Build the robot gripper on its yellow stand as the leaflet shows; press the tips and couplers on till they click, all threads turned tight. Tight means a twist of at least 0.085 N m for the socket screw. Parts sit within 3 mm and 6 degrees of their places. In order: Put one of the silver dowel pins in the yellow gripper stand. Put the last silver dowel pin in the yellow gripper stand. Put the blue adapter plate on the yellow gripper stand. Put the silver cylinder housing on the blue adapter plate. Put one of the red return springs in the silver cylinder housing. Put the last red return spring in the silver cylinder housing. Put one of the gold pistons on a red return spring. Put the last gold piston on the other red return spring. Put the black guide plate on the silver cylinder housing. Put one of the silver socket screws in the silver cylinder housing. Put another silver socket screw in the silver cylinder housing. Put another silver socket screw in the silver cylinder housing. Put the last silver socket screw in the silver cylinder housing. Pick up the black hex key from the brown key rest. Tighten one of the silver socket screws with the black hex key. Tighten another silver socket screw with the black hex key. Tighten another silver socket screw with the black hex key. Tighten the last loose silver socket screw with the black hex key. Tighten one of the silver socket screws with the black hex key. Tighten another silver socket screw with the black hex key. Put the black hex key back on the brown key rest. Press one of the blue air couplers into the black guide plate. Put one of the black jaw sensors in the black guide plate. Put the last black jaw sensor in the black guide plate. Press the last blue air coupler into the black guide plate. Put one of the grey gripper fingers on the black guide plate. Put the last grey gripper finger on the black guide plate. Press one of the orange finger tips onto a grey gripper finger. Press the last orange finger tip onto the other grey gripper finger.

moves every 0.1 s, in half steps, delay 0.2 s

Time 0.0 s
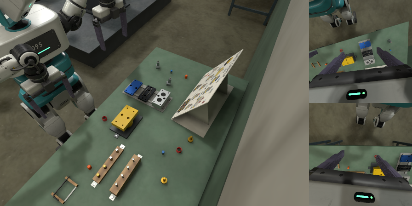C553 R400672375500600500562500578128e344616326 L456642446500600500562500578128e437582518

hold
B505500504
B518500513
B533501524
B542501530
B542501529
B531501522
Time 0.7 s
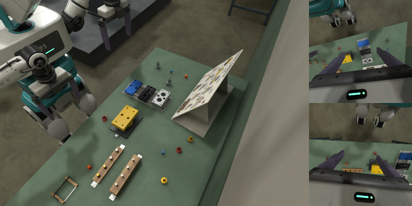C553 R411672372500600500558500581128e354616321 L463642446500600500558500581128e440582517

B515500511
B510500504
B521500504
B535500507
B542500509
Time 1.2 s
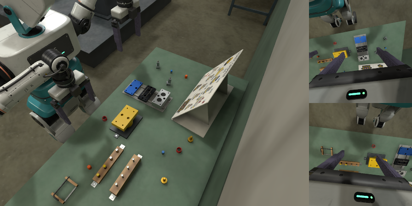C553 R426672368500600500553500585128e375616314 L473641445500600500553500585128e448582515

B539501508
B526501505
hold
hold
hold
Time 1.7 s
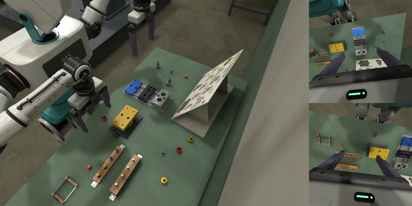C553 R444673360500600500551500586128e394616304 L490642438499600500551500586128e461582507

hold
hold
hold
hold
hold
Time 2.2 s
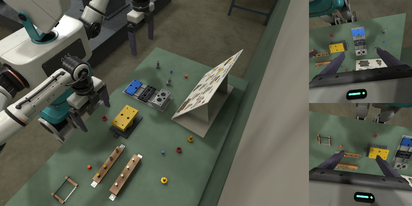C553 R443673361500600500551500586128e394616305 L489642438500600500551500586128e461582508

hold
hold
L502500499499500498500
L508502498497498497500
L516502497494496496500
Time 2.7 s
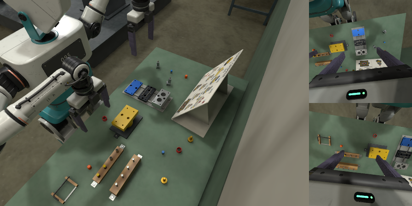C553 R443672361500600500551500586128e394616305 L489642438500600500551500586128e461582508

L522504496490496493500e495504513
L531504497487494491500e491506518
L538504496485494487500e492508521
L543504493483494486500e492512526
L549504493480492485500e491514528
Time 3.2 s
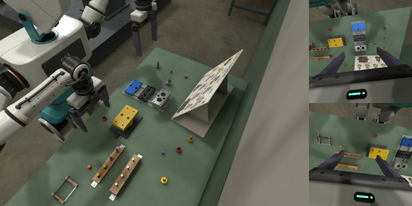C553 R443673361500600500551500586128e394616305 L495643437506599492548504588128e460583510

L554500493478492481500e490518531
L558498493475492479500e489520534
L563496493472492478500e488524536
L566492491471492476500e489528538
L566488491469494475500e489532538
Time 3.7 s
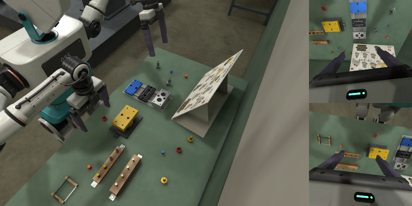C553 R443672361500600500551500586128e394616305 L510643435524593472543515589128e458587518

L565482488468496473500e490536540
L561478485465498472500e492540539
L556472483462500471500e492544539
L547466478462504469500e493550538
L536462472461506467500e496554535
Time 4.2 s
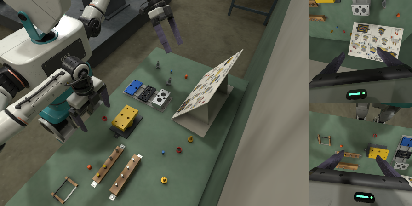C553 R443672361500600500551500586128e394616305 L527639432545572447546532583128e455596529

L522456468459510468500e499556531
L509446463458514466500e502558528
L496438462459518459500e504560522
L478430462463522449500e505562520
L463424467474524435500e507558515
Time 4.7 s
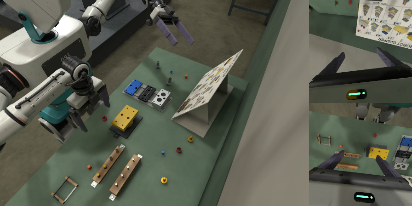C553 R443672361500600500551500586128e394616305 L534626423555530422565543563128e455611538

L450428472485522425500e509548509
L439440473494520421500e509540505
L426452473501520420500e513538499
L412462472501522420500e513536499
L394474470502524418500e514530496
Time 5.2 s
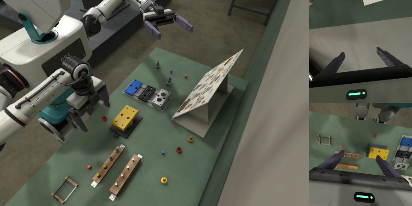C553 R443672361500600500551500586128e394616305 L521608415540485409592498540128e457626541

L382490469501526416500e519530493
L369506470502528418500e521528493
L362524473502532418500e521526488
L359542481503534417500e523520487
L360562488504536419500
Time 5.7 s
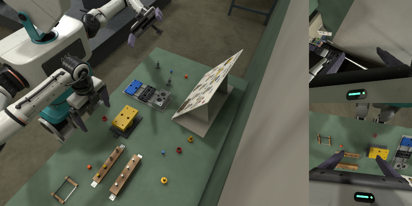C553 R443672361500600500551500586128e394616305 L489605407497471404569431519128e461634540

L364578497502538420500
Re498500501 L375594507503540421500e525512482
L389606516506542422500e526506484
Re501498502 L393626525507546415500e528502478
L418630531509544423500e528502478
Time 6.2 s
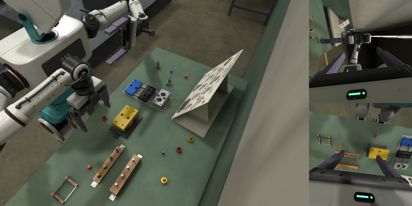C553 R443672361500600500551500586128e394616305 L454623405451493413508400504128e467639536

Re498498501 L443626539509542430500e524498480
L464626545510542431500e525496482
L483622550511542433500e525494478
Re500500500 L502616552513540437500e521488479
L520606553514536440500e518486481
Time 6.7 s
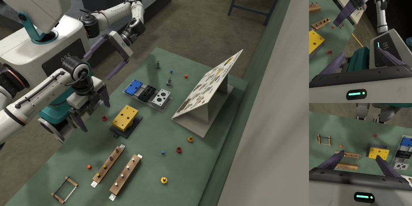C553 R443672361500600500551500586128e394615305 L436659416432542440442419509128e473639531

L533594553515534442500e516486482
L543584551517534446500e519484480
L551572549517532450500e518486481
L559558546516528453500e513486485
L561548542515524456500e509484487
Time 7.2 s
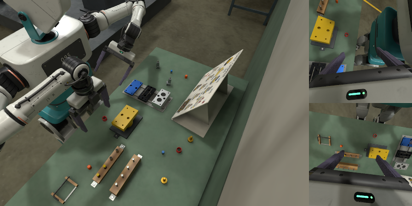C553 R443672361500600500551500586128e394615305 L444685430450581470414457526128e478636526

L560538539515522460500e509486487
L558528535515520465500e509484485
L554518530514518469500e509484487
L549512526512514473500e506488489
L543510522511512477500e507490490
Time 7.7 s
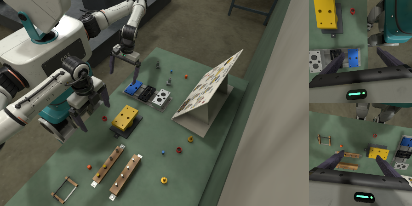C553 R443672361500600500551500586128e394615305 L460696440480597489410486542128e481632523

L537506518509510481500e504490489
L530502513506508484500
L522500510506506489500
L511500506504502494500
L505500502503500497500
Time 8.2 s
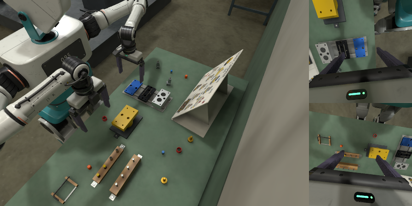C553 R443672361500600500551500586128e394615305 L470698445498600499414499550128e482630521

hold
hold
hold
R504502498
R510504498500498496500
R520506495500496491500
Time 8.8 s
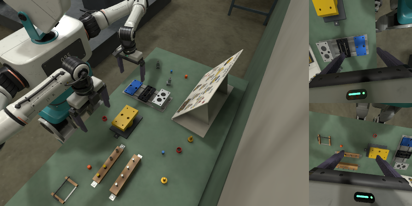C553 R443672361500600500551500586128e394615305 L471698446500600500414500551128e482629520

R532508492500494487500
R541510490499492483500
R551510485498490477500
R558510482496488473500e487508491
R567508478495484469500e485506491
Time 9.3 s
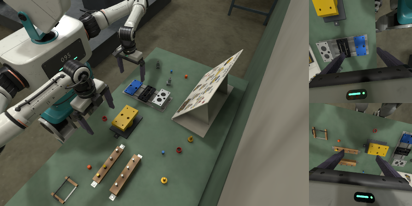C553 R450674359509600500547495588128e393617304 L471698446500600500414500551128e482629520

R574506475493480466500e484512490
R578502473490478463500e483516488
R581494471485474458500e481516487
R583488470480470456500e478516486
R581480471475466454500e475518485
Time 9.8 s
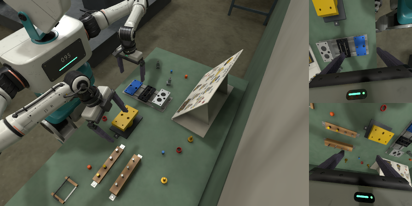C553 R469676353538593499530489595128e390620301 L471698446500600500414500551128e482629520

R576474474472462453500e474520486
R570466479465458452500e474520488
R562462487459456450500e472522487
R549458497453454451500
R537458509450450453500
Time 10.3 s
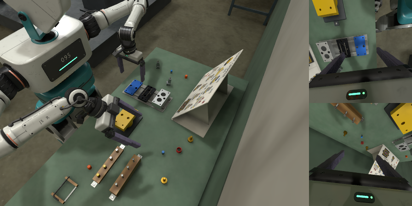C553 R490670345573569498495509599128e384625298 L471698446500600500414500551128e482629520

R523458522443448453500
R510460540439444453500e469518490
R499458560432440452500e478508495
R493456580423436447500e487508495
R483462601415430445500e499504498
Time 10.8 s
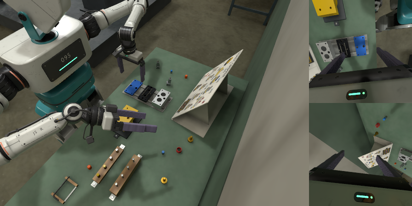C553 R499659350593533515467563570128e376631295 L471698446500600500414500551128e482629520

R470476611410426443500e510496502
R456496611406424440500
R442526599405424442500
R433552579405424447500
R427576556407424451500
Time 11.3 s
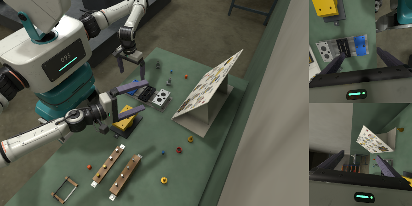C553 R492652376580515558495598481128e377630295 L471698446500600500414500551128e482629520

R427596527411426455500
R430606497415426460500e519492507
R434610471419428467500e516492506
R442606445422432474500e517488508
R450596424425434482500e518482509
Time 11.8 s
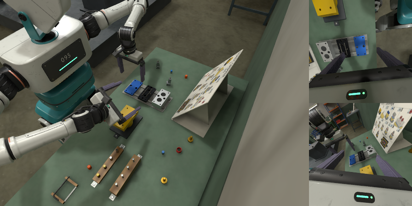C553 R473674388542548577566541437128e382626297 L471698446500600500414500551128e482629520

R456584410430438486500e515482509
R464570402437444492500e515484509
R469556400441450496500e516482510
R475542399447456500500e513484509
R481526405453462502500e513486509
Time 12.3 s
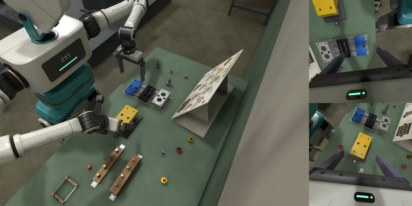C553 R460698367515587548598495479128e386623299 L471698446500600500414500551128e482629520

R485516415460468503500e512490508 L500500500
R488510426465474505500e510490507
R491504438472480506500e510492507
R494500454480484505500e506496504
R497500469486490502500
